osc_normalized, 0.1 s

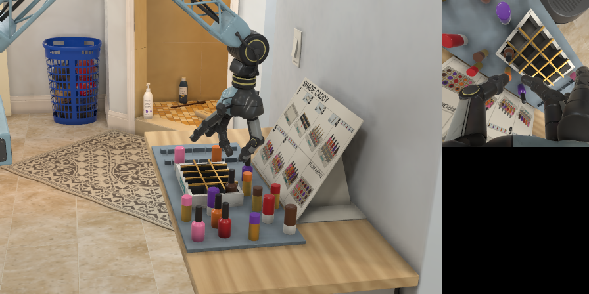R 727 -160 139, -3 6 -100, -52 85 7, 23, tips 0 -24 176, 30 119 162, 0 22 178, -30 118 163. Camera 105 -1649 738, 34 88 -34, 94 -35 4

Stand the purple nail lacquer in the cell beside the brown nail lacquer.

[0.079, 0.094, -0.009, 0.000, 0.000, 0.000, 0.69, 0.000, 0.000, 0.000, 0.000, 0.000, 0.000, 0.000, 0.000, 0.000, 0.000, 0.000, 0.000]
